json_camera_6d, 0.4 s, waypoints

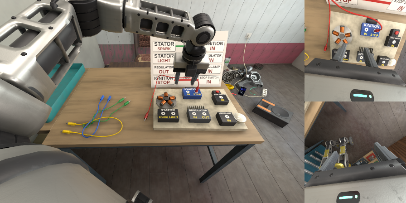R 422 132 80, 0 70 72, 88 35 -33, 110. L 133 -83 504, 3 50 87, 99 7 -8, 52. Base. Head 29 46. Camera 474, 0 -70 -72
{"right": {"position": [0.422, 0.132, 0.080], "rotation": [0.482, -0.628, 0.611, 0.876, 0.347, -0.335], "gripper": 0.110}, "left": {"position": [0.133, -0.083, 0.504], "rotation": [0.102, -0.865, 0.492, 0.994, 0.075, -0.075], "gripper": 0.052}, "base": [0.000, 0.000, 0.000], "head": [0.501, 0.799]}

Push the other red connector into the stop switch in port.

{"right": {"position": [0.422, 0.132, 0.080], "rotation": [0.482, -0.628, 0.611, 0.876, 0.346, -0.335], "gripper": 0.110}, "left": {"position": [0.037, -0.045, 0.501], "rotation": [0.201, -0.580, 0.790, 0.979, 0.146, -0.143], "gripper": 0.052}, "base": [0.000, 0.000, 0.000], "head": [0.501, 0.799]}
